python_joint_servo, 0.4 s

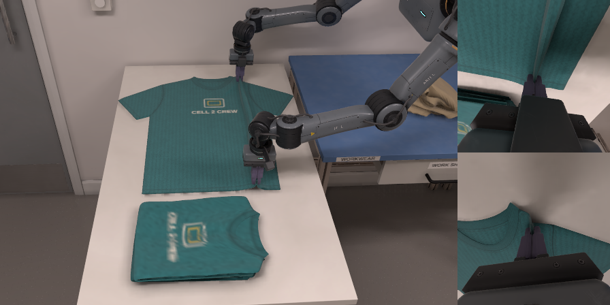R joints 35 16 -1 47 -57 -73 -42, 586 -343 831, 4 0 -100, -100 1 -4, 5. L joints 29 6 3 57 -35 -84 -61, 589 274 832, 4 0 -100, -100 1 -4, 5. Torso joints 527. Base. Camera 772 1340 1845, -7 -76 -64, -100 7 2
right.servo_j([0.619, 0.285, -0.021, 0.818, -0.993, -1.277, -0.731])
right.gripper.move(0.005)
left.servo_j([0.513, 0.101, 0.058, 1.002, -0.612, -1.459, -1.064])
left.gripper.move(0.005)
torso.move(0.527)
base.move(0.000, 0.000, 0.000)

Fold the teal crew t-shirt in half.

right.servo_j([0.592, 0.270, 0.076, 0.961, -1.131, -1.354, -0.640])
right.gripper.move(0.004)
left.servo_j([0.484, 0.076, 0.110, 1.154, -0.662, -1.529, -1.046])
left.gripper.move(0.003)
